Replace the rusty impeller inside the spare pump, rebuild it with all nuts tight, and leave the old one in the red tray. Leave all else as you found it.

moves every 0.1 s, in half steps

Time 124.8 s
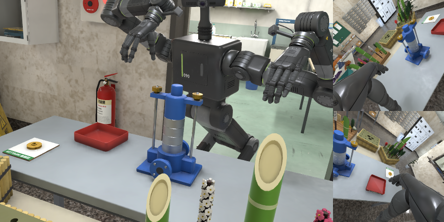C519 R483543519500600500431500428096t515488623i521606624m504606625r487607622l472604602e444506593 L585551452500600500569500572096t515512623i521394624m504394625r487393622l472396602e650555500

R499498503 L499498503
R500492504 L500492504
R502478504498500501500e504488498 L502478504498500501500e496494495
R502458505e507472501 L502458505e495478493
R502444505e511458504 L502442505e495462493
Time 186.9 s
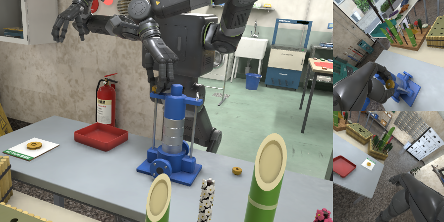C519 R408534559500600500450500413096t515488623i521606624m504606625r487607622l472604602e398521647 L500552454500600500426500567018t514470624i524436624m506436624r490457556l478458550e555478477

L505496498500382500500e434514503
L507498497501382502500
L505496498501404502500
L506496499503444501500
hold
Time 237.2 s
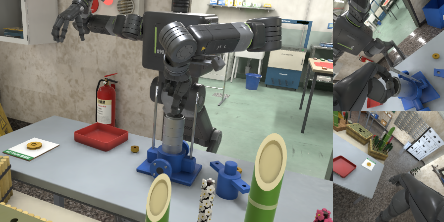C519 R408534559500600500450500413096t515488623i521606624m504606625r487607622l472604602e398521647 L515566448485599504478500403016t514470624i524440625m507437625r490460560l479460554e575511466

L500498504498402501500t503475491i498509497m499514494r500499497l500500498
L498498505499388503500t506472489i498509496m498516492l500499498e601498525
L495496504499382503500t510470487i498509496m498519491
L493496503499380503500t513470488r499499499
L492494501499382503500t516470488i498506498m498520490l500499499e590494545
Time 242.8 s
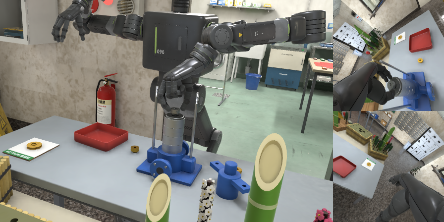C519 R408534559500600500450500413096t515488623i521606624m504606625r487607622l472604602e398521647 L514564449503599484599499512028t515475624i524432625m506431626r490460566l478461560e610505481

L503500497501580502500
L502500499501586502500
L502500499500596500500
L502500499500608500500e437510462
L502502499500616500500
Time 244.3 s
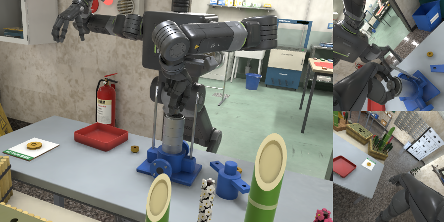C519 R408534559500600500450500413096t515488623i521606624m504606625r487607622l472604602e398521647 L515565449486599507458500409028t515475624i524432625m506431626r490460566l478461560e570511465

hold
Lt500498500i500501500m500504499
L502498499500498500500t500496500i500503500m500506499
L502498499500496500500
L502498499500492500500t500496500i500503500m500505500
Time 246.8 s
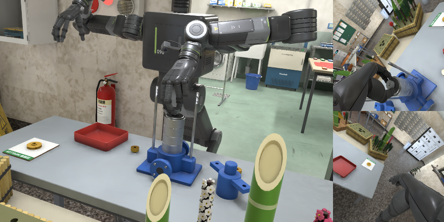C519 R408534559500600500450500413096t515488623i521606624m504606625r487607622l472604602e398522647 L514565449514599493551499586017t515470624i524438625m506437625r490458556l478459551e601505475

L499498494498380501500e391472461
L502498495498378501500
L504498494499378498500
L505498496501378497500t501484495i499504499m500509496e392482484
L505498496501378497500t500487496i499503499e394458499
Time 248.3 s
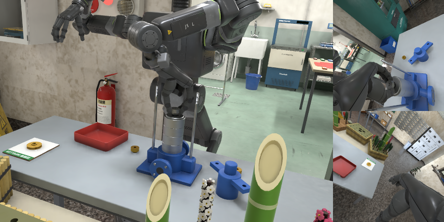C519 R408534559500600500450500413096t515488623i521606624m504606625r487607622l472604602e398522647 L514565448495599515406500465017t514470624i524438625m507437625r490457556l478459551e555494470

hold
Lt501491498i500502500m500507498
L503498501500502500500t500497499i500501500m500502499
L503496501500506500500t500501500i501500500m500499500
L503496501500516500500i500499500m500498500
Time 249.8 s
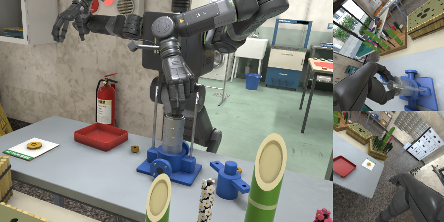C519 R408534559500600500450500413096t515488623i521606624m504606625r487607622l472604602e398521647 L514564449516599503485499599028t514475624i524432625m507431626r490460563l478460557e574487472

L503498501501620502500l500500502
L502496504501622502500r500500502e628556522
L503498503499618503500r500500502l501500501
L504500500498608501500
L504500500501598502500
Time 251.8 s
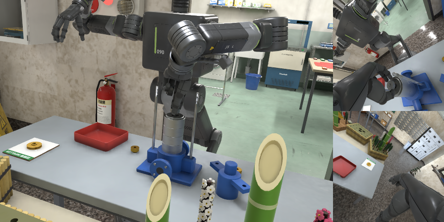C519 R408534559500600500450500413096t515488623i521606624m504606625r487607622l472604602e398521647 L515565449484599504480501402028t514475624i524432625m507431626r490460566l479461559e578511466

L501502497499574498500
hold
hold
L504498498497500499500
Li500499501m500501500
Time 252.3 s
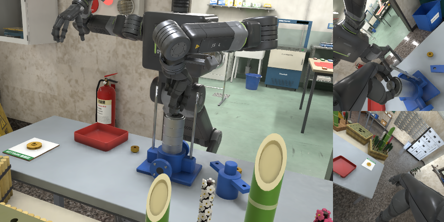C519 R408534559500600500450500413096t515488623i521606624m504606625r487607622l472604602e398521647 L515565448486599507458500409028t514475624i524432625m507431626r490460566l479461559e570511465

Lt501496501i500503501m500506500
Lt501496500i500504500
L501500502500498500500t501495500i500506500m500506500
L503500501500496500500t500498499i500502499m500501499
L503500501500484500500t501490498i499504499m499504498r500500498l500500499
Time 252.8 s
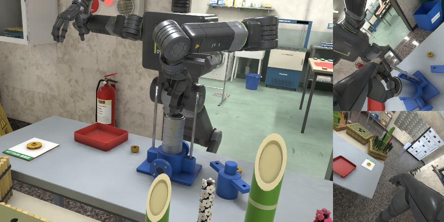C519 R408534559500600500450500413096t515488623i521606624m504606625r487607622l472604602e398521647 L515565449486599506460500408021t515472624i524436625m507436625r490460566l479461559e570511465

L503498501500466500500t502482495i499507498m499507497r500500497l500500497e523494503
L501498502500438500500t503478493i498509497m499510496
L502498504500408500500r500500497
L502498505500388500500t502479493i498510497m500511496r500500497l501499498e602502523
L502498505499380503500t502480493m500510496l501499498
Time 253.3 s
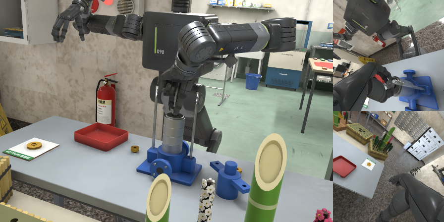C519 R408534559500600500450500413096t515488623i521606624m504606625r487607622l472604602e398521647 L515565448486599496526500404017t514469624i524438625m506437625r490460562l479460556e584511468

L500498504499380503500r500500497l501499498e608494537
L499498503501378502500r500500497l500500498
L497498503501382502500
L496498502500392500500r500499497l500500498e566482541
L498498501498402501500
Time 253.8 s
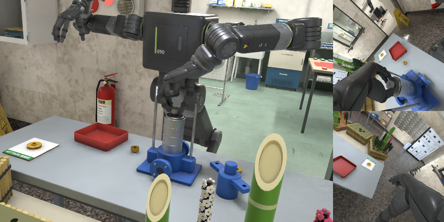C519 R409534559500600500450500413096t515488623i521606624m504606625r487607622l472604602e398521647 L515565449496599486594499466017t514469624i524438625m506437625r490460558l479460553e606509477

L498498501498412501500e529468526
L497498499498420501500r499499499l500499499
L497498499500424500500
L497498499502422499500e499502498
L497500499500420500500t504480493r500498499l500499499e491518489
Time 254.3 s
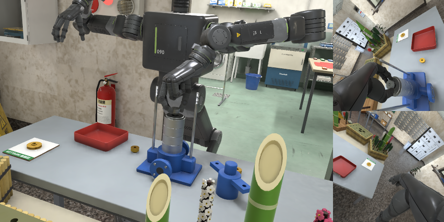C519 R408534559500600500450500413096t515488623i521606624m504606625r487607622l472604602e398521647 L514565449506599486595499532017t513469624i524438625m506437625r490458557l478459551e610504481

L498498496500416500500e483522481
L498498496500408500500
L498498496500398500500
L498498496500388500500e410468461
L498498495500382500500
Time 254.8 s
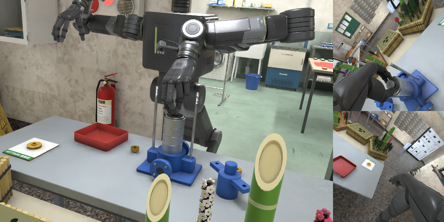C519 R408534559500600500450500413096t515488623i521606624m504606625r487607622l472604602e398521647 L514565449514599494540499592017t515469624i524437625m506437625r490457556l478458551e599504474

L499498494499378498500e381470463
L499498494499378498500
L502498495499378498500e393484480
L502500495500378500500e398470493
L505498496502378499500e405460503
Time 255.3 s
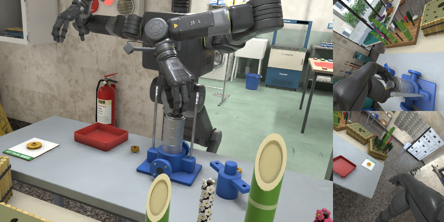C519 R408534559500600500450500413096t515488623i521606624m504606625r487607622l472604602e398521647 L514565448513599509443500582017t514470624i524438625m506437625r490457556l478458551e572498468

L505498496502378499500e416466507
L505498498502378499500e431480507
L505498498500378500500e451496504
L506498499500380500500e464500503
L506498499500386500500e479500503
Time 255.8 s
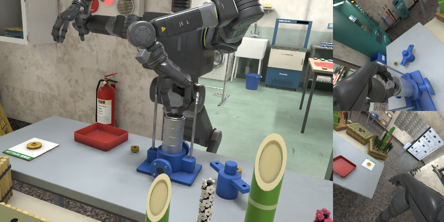C519 R408534559500600500450500413096t515488623i521606624m504606625r487607622l472604602e398522647 L514565448500599515400501495017t514470624i524438625m506438625r490457556l478458551e557494469

L506498499501412502500e486494502
L504498500501450502500
hold
hold
hold
L503498501500504500500t501489497i499505498m500505498
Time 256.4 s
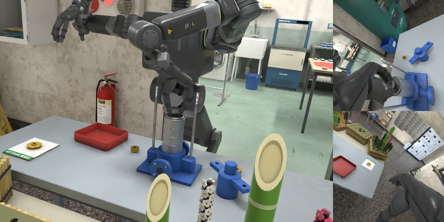C519 R408534559500600500450500413096t515488623i521606624m504606625r487607622l472604602e398521647 L514565448495599515406500465017t514470624i524438625m506437625r490457556l478458551e555494470

L503498501500506500500t500501500i500501500m500501500
L502496499500516500500i500499500m500499500
L502496499501530502500t500501500i500498500m500498500
L500496500501564502500t500501500i500497500m500498500e497480508
L500496500500596500500t500502500i500497500m500497500
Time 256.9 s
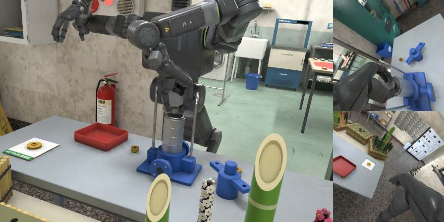C519 R408534559500600500450500413096t515488623i521606624m504606625r487607622l472604602e398521647 L514565448498599516401500486022t515473624i524436625m506435625r490457556l478458551e555492470

L498494501500618500500t500503500i500497500m500497500
L498494501500622500500e533466511
L498496501500622500500i500498500m500498500r500501502l500501501
L501498502500622500500r500502506l501502505
L502500504500622500500r500501504l500502504e588506501
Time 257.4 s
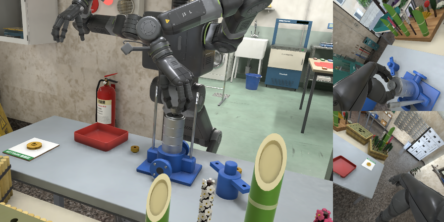C519 R408534559500600500450500413096t515488623i521606624m504606625r487607622l472604602e398521647 L514564448512599510436500577028t515475624i524432625m506432625r490458558l478459552e564485473

L500498504501622502500r500503505l501502504e612532496
L501498502501622502500r500502504l500501504
L501498502499622503500
L502498504498620501500r500500502e625552521
L503498503500618500500r500500502l501500502
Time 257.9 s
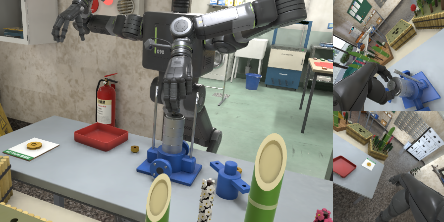C519 R408534559500600500450500413096t515488623i521606624m504606625r487607622l472604602e398521647 L514564449515599495533500594029t515475624i524432625m506431625r490461564l478461558e592494474

L504500500500610500500
L504500498501600502500r500499501
L504500498501590502500r500499501
L504500498501584502500
L504500498500580500500
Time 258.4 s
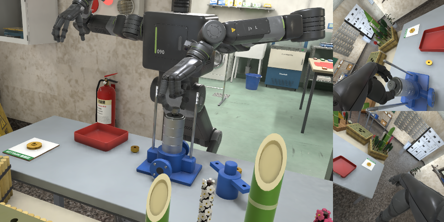C519 R408534559500600500450500413096t515488623i521606624m504606625r487607622l472604602e398521647 L514564449506599486592500538029t515475624i524432625m506431625r490460566l479461560e610504481

L503500497500580500500
L501500497500580500500
L501500497501584502500
L502500499500590500500
L504500498500600500500
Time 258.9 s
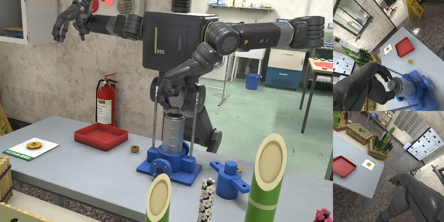C519 R408534559500600500450500413096t515488623i521606624m504606625r487607622l472604602e398521647 L515564449497599485598500478029t515475624i524432625m506431625r490460566l479461560e608509479

L502502499500608500500e435508461
L501502497500614500500
L501500497500622500500e399500455
L501502497500624500500
L501502497500624500500e386500465
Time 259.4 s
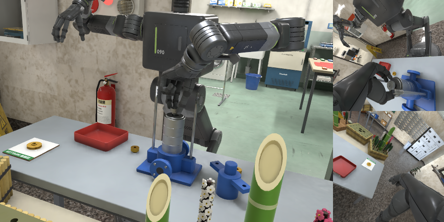C519 R408534559500600500450500413096t515488623i521606624m504606625r487607622l472604602e398522647 L515564449485599494540500408029t515475624i524432625m506431625r490460566l479461560e588511469

L500502496499622498500
L500504496499612498500e401492485
L501502497499574498500
hold
L504500500
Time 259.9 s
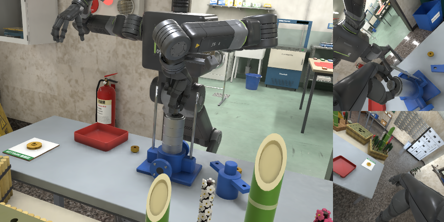C519 R408534559500600500450500413096t515488623i521606624m504606625r487607622l472604602e398521647 L514565449485599507458500409029t515475624i524432625m506431625r490460566l479461560e570510465

hold
Lt500499500m500501500
Lt500495500i500504500m500505500
hold
L500498500500498500500t500495500i500504500m500505500
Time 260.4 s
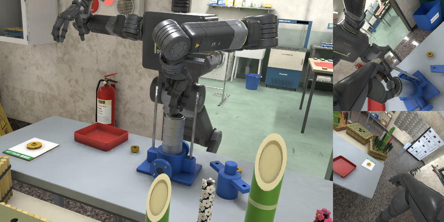C519 R408534559500600500450500413096t515488623i521606624m504606625r487607622l472604602e398521647 L515565449486599507459500409022t515472624i524435625m506435625r490460566l479461560e570510465

L502498499500496500500t501500500i500504500m500504500
L503498501500484500500t501495499i499501500m500502499
L503500501500466500500t501487496i499505498m500506497r500500497l500500498
L503500501500438500500t502479493i498508497m500509495
L502500504500408500500t502479493r500500497l501500497e578500513
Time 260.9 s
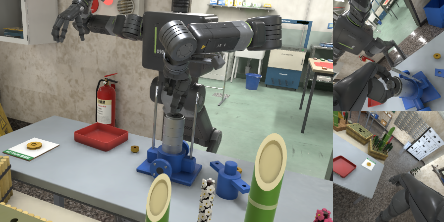C519 R408534559500600500450500413096t515488623i521606624m504606625r487607622l472604602e398521647 L514565448485599503479500402018t515470624i524437625m506438625r490460564l479461558e575511466

L502498504500388500500i499509497m500509496r500500497l501499497
L502498504500380500500i499510497m499509497r500500497
L500498504498380501500r500500497l500500498e608500537
L500498504498378501500r500500497l500500498
L499498503499384503500e586488545
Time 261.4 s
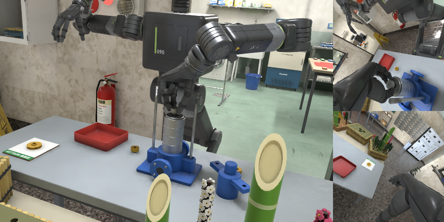C519 R408534559500600500450500413096t515488623i521606624m504606625r487607622l472604602e398521647 L515565449490599489570499428016t514469624i524438625m505438625r490460560l479460555e599511473

L498498501499392503500t504480494i498508498r500499497l500499498
L498498501499402503500e551474536
L498498501499410503500
L496498502500418500500i498510497r499499499l500499498
L496500502502422499500
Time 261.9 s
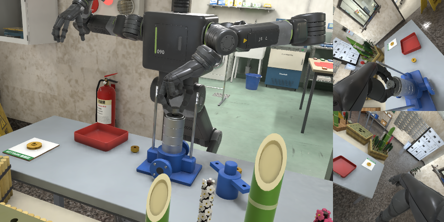C519 R409534559500600500450500413096t515488623i521606624m504606625r487607622l472604602e398521647 L515565449500599484600500502016t515469624i524437625m505438625r490459557l479459552e610506481

L496500500500422500500e497494499
L497500499500420500500r500499499e491518489
L497498497500416500500
L497498497499406498500
L497498497499396498500
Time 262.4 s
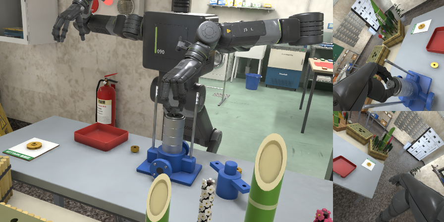C519 R409534559500600500450500413096t515488623i521606624m504606625r487607622l472604602e398521647 L514565449510599489576500565016t515469624i524437625m505438625r490458556l478459551e606505478

L498498495499386498500
L499498494499382498500
L499498494499380498500e382472465
L499498494499378498500
L502498495498376496500e388482480
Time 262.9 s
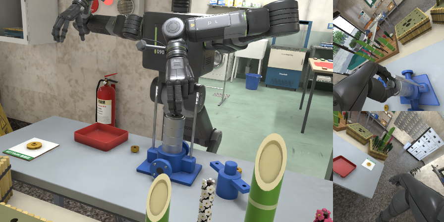C519 R408534559500600500450500413096t515488623i521606624m504606625r487607622l472604602e398522647 L514565449514599502488499599016t515469624i524437625m505438625r490458556l478459551e582500469

L502500495500378496500e394470492
L505498496501376497500e402464502
L505498496501378497500e416464509
L505498498501376497500e431482507
L505498498501378497500e446490506
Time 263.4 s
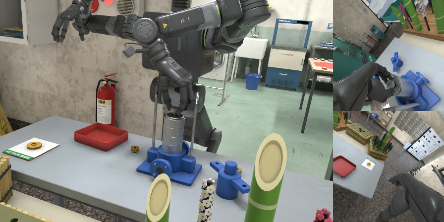C519 R408534559500600500450500413096t515488623i521606624m504606625r487607622l472604602e398521647 L514565448506599514409500542016t515469624i524437625m505438625r490458556l478459551e561493469

L506498499502380499500e464500503
L506498499502386499500e480506500
L504498500502414499500e488498503
L504498500502454499500
hold
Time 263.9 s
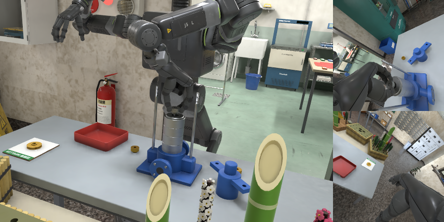C519 R408534559500600500450500413096t515488623i521606624m504606625r487607622l472604602e398521647 L514565448495599514406500466016t514469624i524437625m505438625r490458556l478459551e555493470

hold
Lt502481494m500508497r500499500
L503498501503502501500t501491498i499504499m500504499
L503498501503506501500t500501500i500499500m501500500r500501500
L503496501500516500500m500499500r500501500
L502496499500532500500t500501500i500498500m500498500
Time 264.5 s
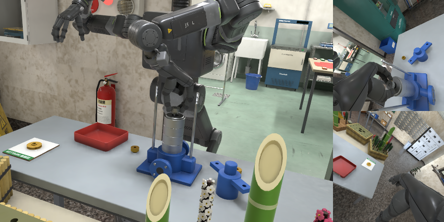C519 R408534559500600500450500413096t515488623i521606624m504606625r487607622l472604602e398521647 L515565448495599515405500469020t514472625i524436625m506437625r490458556l478459551e555493470

L500496500500566500500t500501500i500498500m500498500
L498496501500596500500t500502500i500496500m500497500e507474510
L498496501500616500500t500503499i500497500m500496499
L498496501500620500500t500503499e530466513
L499496503500624500500t500502500m500498500r500501502l500501502
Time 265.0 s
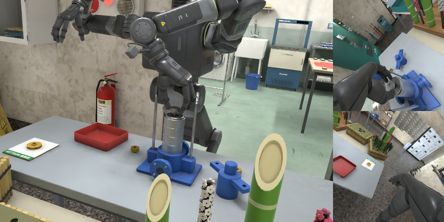C519 R408534559500600500450500413096t515488623i521606624m504606625r487607622l472604602e398521647 L514564448507599514411500545027t515475624i524432625m505433625r490458556l478459551e558487472

L501496502500622500500r500503503l500502505
L501498502500620500500i500499500r500501506e588504501
L499498503500620500500t501499500m501499500e605532495
L501498502500622500500r500500503l501500502
L501498502500622500500r500500502l501500502
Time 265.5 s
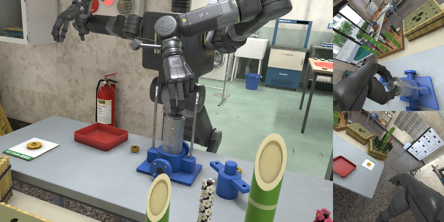C519 R408534559500600500450500413096t515488623i521606624m504606625r487607622l472604602e398521647 L514564449515599503482500598029t515476624i524432625m506431625r490460562l478461556e580489473

L502498504500622500500r500500502
L503500503501620502500r500500502l500500502e622562529
L505500502501610502500r500500502l500500502
L506502499501598502500r500500502
L504500498500590500500
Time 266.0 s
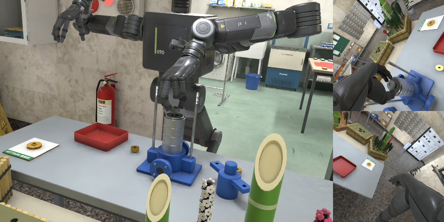C519 R409534559500600500450500413096t515488623i521606624m504606625r487607622l472604602e398522647 L514563449510599488578500563029t515475624i524431625m506431625r490460565l479461559e606501479

L502500499500584500500
L501500497501580502500
L503500497501580502500
L503500497500582500500
L504500498500584500500
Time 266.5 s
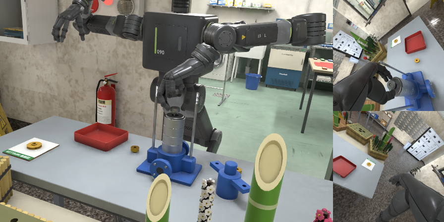C519 R408534559500600500450500413096t515488623i521606624m504606625r487607622l472604602e398522647 L515564449500599484600500500029t515475624i524431625m506431625r490460566l479461559e610507481

L502500499500590500500
L502500499500598500500e453512468
L502502499500608500500
L501500497501616502500
L501502497501620502500e404504457
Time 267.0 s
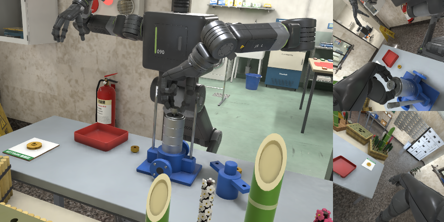C519 R408534559500600500450500413096t515488623i521606624m504606625r487607622l472604602e398521647 L515564449490599488573499432029t515475624i524431625m506431625r490460566l479461559e598511473

L501502497500624500500
L501502497499624498500e387498467
L501504497499624498500
L500504496499612498500e404492486
L501502497499572498500
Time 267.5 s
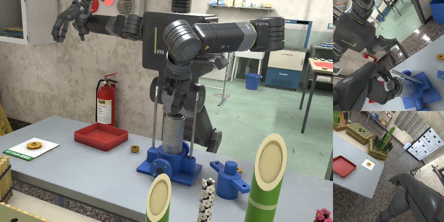C519 R408534559500600500450500413096t515488623i521606624m504606625r487607622l472604602e398521647 L515565449484599505471501404029t515475624i524431625m506431625r490460566l479461559e573511466

hold
L504500498497506499500
hold
hold
hold
Lt500495500i500504500m500505500
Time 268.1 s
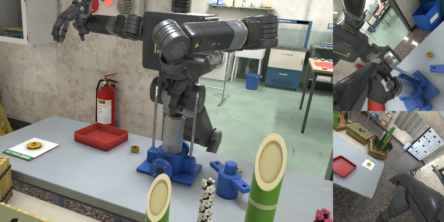C519 R408534559500600500450500413096t515488623i521606624m504606625r487607622l472604602e398521647 L515565448486599506458500409029t515475624i524431625m506431625r490460566l479461559e570510465

L501498502500498500500
L503498501500496500500i500504500m500505500
L503498501500492500500i500504500m500505500
L503498501500478500500t500499500i500499500m500501500
L501500502500458500500t501491498i499503499m500503499r500500499l500500499
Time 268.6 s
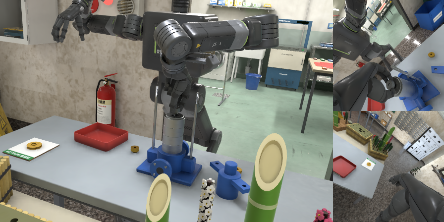C519 R408534559500600500450500413096t515488623i521606624m504606625r487607622l472604602e398521647 L514565449486599505464500407021t515472625i524436625m506437626r490460566l479461559e571510466

L503500501500426500500t501484495i499506498m500505497r500500497l500500497
L503500503500398500500t502480493i499509497m500508496l501500497e585502515
L504498505501382502500t503480493i499509497m499508496r500500497
L502498505501378502500i498510498m499509497r500500497l501499498e611494534
L502496505501378502500i498509498l501499498
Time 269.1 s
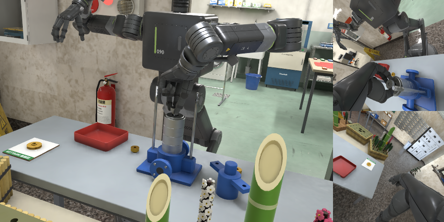C519 R408534558500600500450500413096t515488623i521606624m504606625r487607622l472604602e398521647 L514565448486599494534499406016t513469624i524437625m506438624r490460563l479461556e591511470

L500496504500380500500t505481494i498510497r500500497l500500498
L500498504500388500500r500500497l500500498e581488545
L499498503499396503500
L499498503499406503500r500499497l500499498e543470533
L499498503498414501500
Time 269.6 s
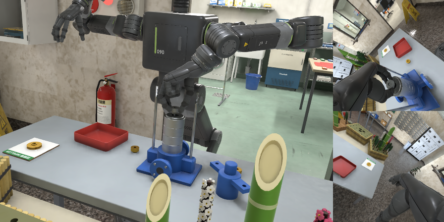C519 R408534559500600500450500413096t515488623i521606624m504606625r487607622l472604602e398521647 L514565448497599485598500480016t514469624i523437625m506439625r491460558l479460553e609507479

L497498503500420500500
L497498503500422500500r499499499l500499499e504492505
L496498502500420500500e495512493
L498498501500420500500e487520486
L497498499498414501500r500498499
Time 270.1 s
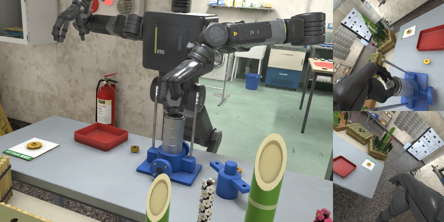C519 R409534559500600500450500413096t515488623i521606624m504606625r487607622l472604602e398521647 L514565449507599486592499539016t514469624i523437625m506439625r490459557l478458551e609506480

L497498499497402499500
L495498498497392499500
L497498497499384498500
L497498497499380498500e388470460
L498498495499378498500
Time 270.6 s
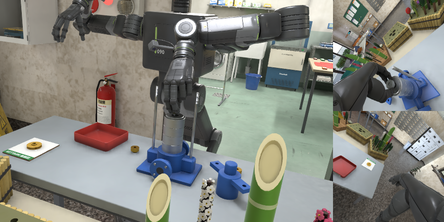C519 R409534559500600500450500413096t515488623i521606624m504606625r487607622l472604602e398521647 L515565449515599498521499598016t514469624i523437625m506439625r490457556l478458551e591502471

L499498494499378498500e386484474
L500498496499378498500e389476486
L502498495499378498500e394460499
L502498495498376496500e404460505
L502498495499378498500e418470508
